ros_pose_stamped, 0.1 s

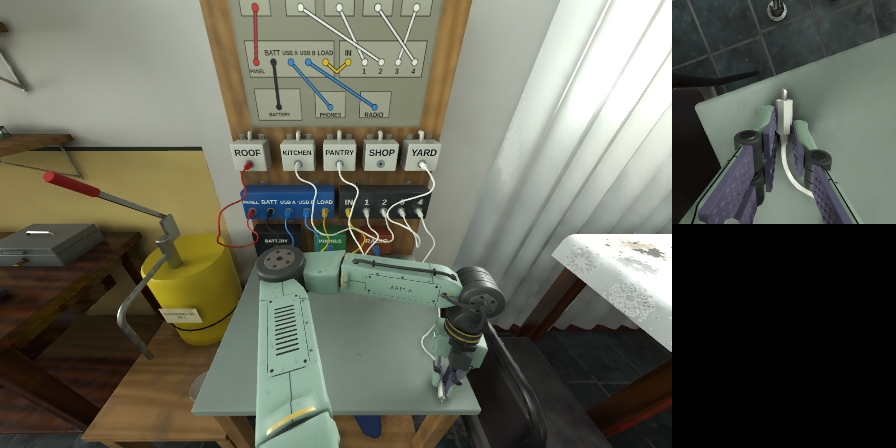R 477 -237 21, -16 6 -98, 33 94 0, 13. Base. Head 0 33. Camera 245 0 580, 84 0 -54, 0 -100 0
pose: {position: {x: 0.4771, y: -0.2371, z: 0.0211}, orientation: {x: -0.167, y: -0.982, z: -0.014, w: 0.086}}
gripper: {position: 0.0126}
base: {forward: 0.0000, left: 0.0000, turn_left: 0.000}
head: {pan: 0.000, tilt: 0.570}

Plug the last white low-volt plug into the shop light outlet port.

pose: {position: {x: 0.4771, y: -0.2366, z: 0.0261}, orientation: {x: -0.167, y: -0.982, z: -0.014, w: 0.086}}
gripper: {position: 0.0000}
head: {pan: 0.001, tilt: 0.570}
